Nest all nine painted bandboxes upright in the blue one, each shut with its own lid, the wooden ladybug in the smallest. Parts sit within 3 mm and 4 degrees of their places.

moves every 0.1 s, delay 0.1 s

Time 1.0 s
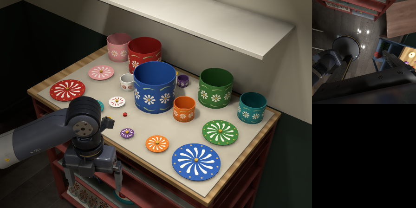C540 R462692394500600500599500485110e382660387

hold
R499498500
R499493500e500494500
R500487500e500487500
R500482500e500481500
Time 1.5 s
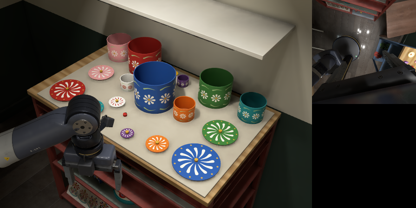C540 R462689394500600500599500485110e382659387

R499478500e501480500
R499474500e502480500
R500476500e501480500
R500478500e501480500
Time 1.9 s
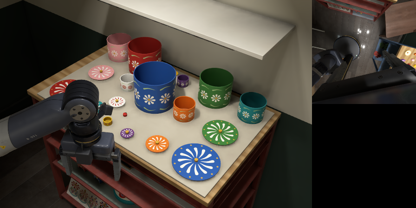C540 R462679393500600500599500485110e383651387

R499480500e500480500
R499480501e499480500
R499479501e500479500
R500479500e500479500
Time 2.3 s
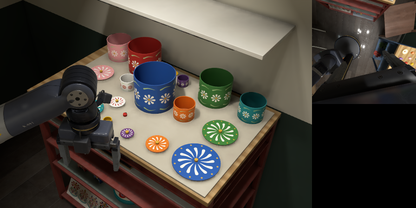C540 R462670394500600500599500485110e383642387

R500479500e500479500
R499480500e499479500
R499480500e499479500
R499480500e500479500
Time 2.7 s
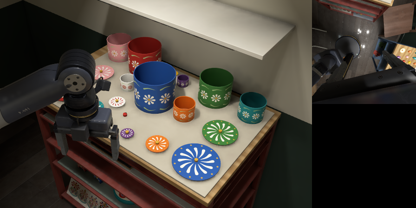C540 R462662394500600500599500485110e383633387

R500479500e500479500
R500478500e500479500
R499480500e499478500
R499485500e497478500
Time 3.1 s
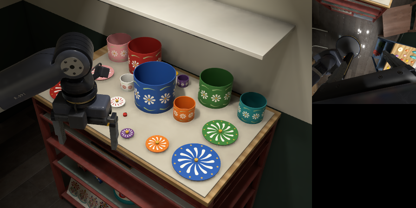C540 R462652393500600500599500485110e383622387

R499491501e498485500
hold
hold
hold
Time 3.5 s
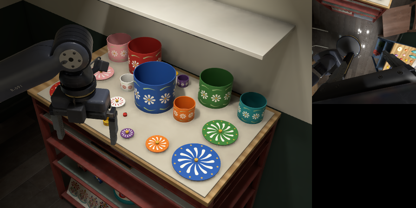C540 R462650394500600500599500485110e382618387

hold
hold
B501500499
B507499494
B517497486
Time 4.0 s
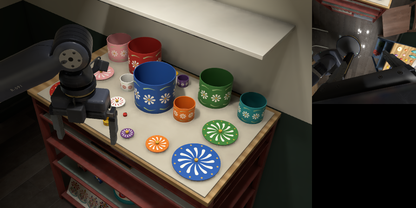C540 R462649393500600501599500484110e383618388

B528495477
B538493470
B546492463
B553490457
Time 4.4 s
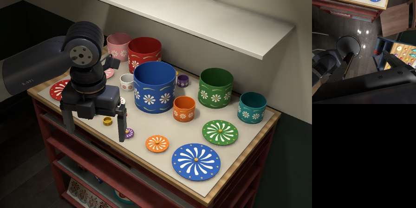C540 R469649398500600501597500476110e389618399

R500499500 B558489452
B563488449
B565487447
B567486444
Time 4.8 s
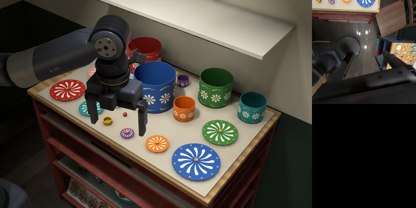C540 R480649403500600501593500463110e399618413

B565487446
B563488448
B560488451
B555489455
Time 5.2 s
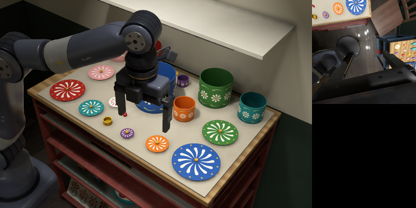C540 R495649408500600500586500449110e416618430

B549491459
B540493466
B532494473
B523496482
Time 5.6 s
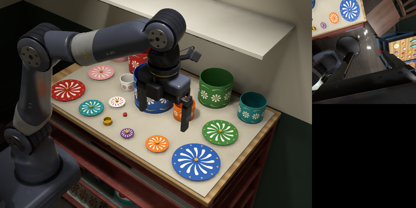C540 R507649410500600500579500438110e433618443

B513498490
hold
hold
hold
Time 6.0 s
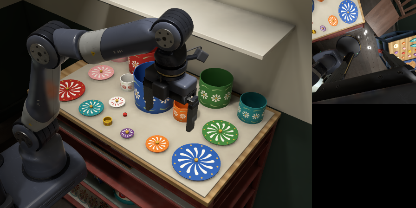C540 R508649410500600501578500437110e436618445

hold
hold
hold
hold
R504500511500504500460
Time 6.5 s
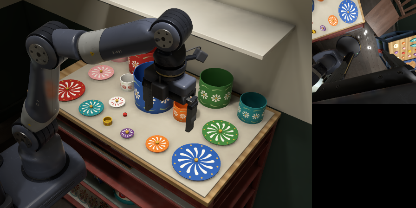C540 R508649410500600501578500437110e436618445

R509500524500508500460
R513499536500512500460
R515499544500515500460
R515499551500517500460
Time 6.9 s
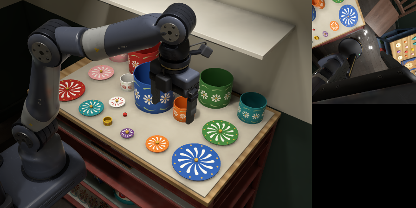C540 R511649419500600500570500429092e437618447

R513500554500518499460
R510500554500518499462
R508499554500518500500
R505499554501518500500
